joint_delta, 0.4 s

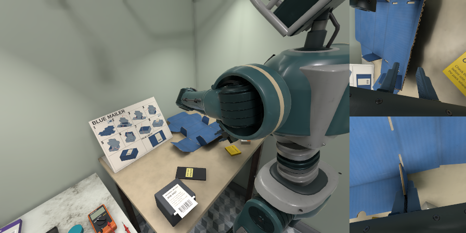R joints 21 -4 -12 89 1 -113 4, 449 -144 44, -5 -1 -100, 14 -99 0, 2. L joints 76 -4 -126 107 31 -95 47, 369 -18 72, 70 10 -71, -70 -10 -71, 34. Torso joints 495. Base. Camera -188 521 615, 80 -39 -46, -48 -87 -10

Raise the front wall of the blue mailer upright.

R501500499495497501502498 L494494499481498509494500 B500500500
